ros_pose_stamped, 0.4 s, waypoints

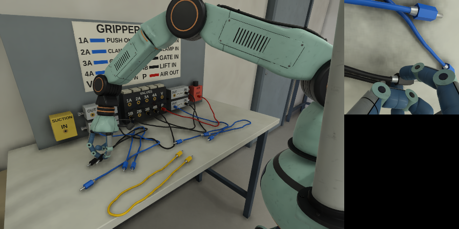R 480 392 34, -18 28 -95, -49 81 33, 20, tips 0 28 103, 10 0 141, -15 0 143. Base. Camera -102 539 413, 72 -58 -37, -63 -78 -1
pose: {position: {x: 0.4795, y: 0.3923, z: 0.0339}, orientation: {x: 0.264, y: -0.950, z: -0.158, w: 0.049}}
gripper: {position: 0.0196}
thumb: {thumb_x: 0.0000, thumb_y: 0.0283, thumb_z: 0.1028}
index: {index_x: 0.0103, index_y: -0.0003, index_z: 0.1406}
middle: {middle_x: -0.0149, middle_y: 0.0004, middle_z: 0.1433}
base: {forward: 0.0000, left: 0.0000, turn_left: 0.000}

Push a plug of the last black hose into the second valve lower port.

pose: {position: {x: 0.4584, y: 0.3638, z: 0.1126}, orientation: {x: 0.090, y: -0.980, z: -0.176, w: 0.022}}
gripper: {position: 0.0045}
thumb: {thumb_x: 0.0000, thumb_y: 0.0282, thumb_z: 0.1028}
index: {index_x: -0.0050, index_y: -0.0012, index_z: 0.1328}
middle: {middle_x: 0.0039, middle_y: -0.0005, middle_z: 0.1337}
base: {forward: 0.0001, left: 0.0001, turn_left: 0.000}
